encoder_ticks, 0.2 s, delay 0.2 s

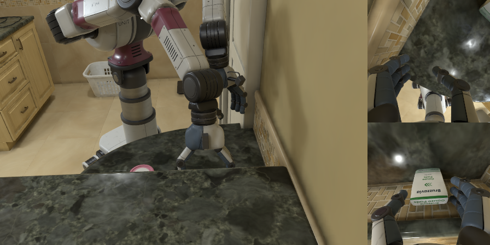R joints 115 -17 -24 65 -157 42 127, 694 -262 89, 21 -20 -96, 71 71 0, 91, tips 0 -55 145, 23 53 147, 0 53 147, -23 53 147. L joints 126 -12 37 77 -40 -48 132, 576 -44 133, 18 -1 -98, -23 -97 -4, 47, tips 0 17 145, 23 -48 147, 0 -48 147, -23 -48 147. Torso joints 256. Camera 1075 -673 626, -62 56 -55, 70 71 -6
3359,1859,1776,2783,259,2527,3495,91,0,-55,145,23,53,147,0,53,147,-23,53,147,3483,1915,2464,2921,1598,1505,3548,47,0,17,145,23,-48,147,0,-48,147,-23,-48,147,256

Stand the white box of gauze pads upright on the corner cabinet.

3360,1858,1776,2784,259,2526,3496,74,0,-44,145,23,44,147,0,44,147,-23,44,147,3484,1915,2464,2922,1598,1505,3548,46,0,17,145,23,-48,147,0,-48,147,-23,-48,147,256
